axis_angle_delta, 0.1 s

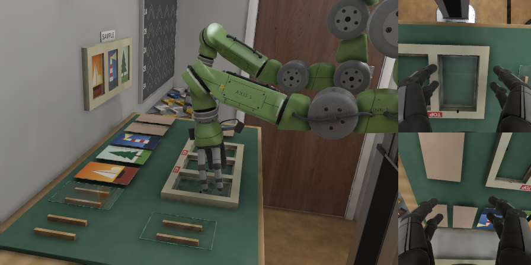R 545 -299 137, 23 4 -97, -14 99 1, 96, tips 18 -58 148, 18 54 149, -18 54 149, -18 -54 149. L 406 107 72, -23 0 -97, 0 100 0, 106, tips 18 61 147, 18 -60 147, -18 -61 147, -18 61 147. Base. Camera 352 924 489, 12 -93 -35, -99 -15 7

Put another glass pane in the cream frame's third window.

right position: -0.7 -2.3 -1.3; rotation: -0.06 0.79 -0.61 4.1; gripper: 10.5; thumb: 0.0 -0.3 -0.1; index: 0.0 0.4 -0.2; middle: 0.0 0.4 -0.2; ring: 0.0 -0.4 -0.2
left position: 1.1 2.3 0.0; rotation: -0.04 -1.00 0.00 2.2; gripper: 10.6; thumb: 0.0 0.0 0.0; index: 0.0 0.0 0.0; middle: 0.0 0.0 0.0; ring: 0.0 0.0 0.0
base: 0.0 0.0 0.0
